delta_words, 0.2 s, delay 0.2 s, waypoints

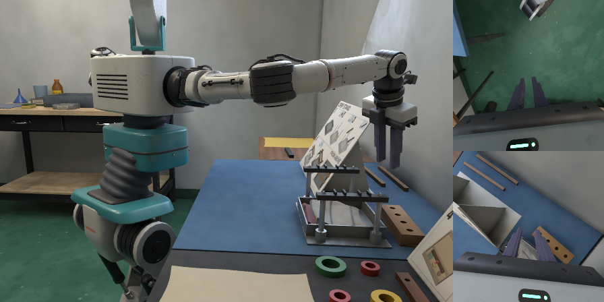R 426 227 884, 22 94 27, 39 17 -90, 35. L -277 250 1513, -5 97 24, -98 0 -18, 19. Base. Camera 1180, 0 23 97, 100 0 0

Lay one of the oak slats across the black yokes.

R right 66 down 36 away 27 tipaway 6 ccw 14 tipright 10 close 3 L left 1 B500500500
